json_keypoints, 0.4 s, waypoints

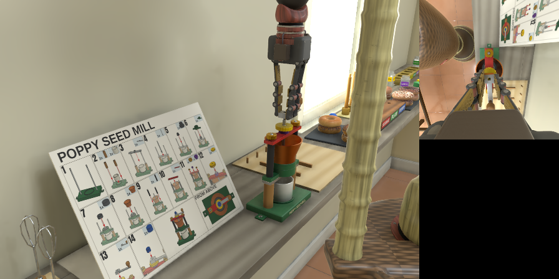R 378 254 270, -2 1 -100, 56 83 -1, 23. Base. Camera -594 388 564, 93 5 -36, 5 -100 -1
{"arm": {"points": [381.0, 253.7, 390.3, 366.4, 236.6, 270.5, 390.2, 272.3, 270.2]}, "base": [0.0, 0.0, 0.000]}

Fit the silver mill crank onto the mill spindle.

{"arm": {"points": [381.7, 253.7, 379.0, 369.6, 240.5, 259.2, 388.2, 268.4, 258.9]}, "base": [-0.1, 0.1, 0.000]}
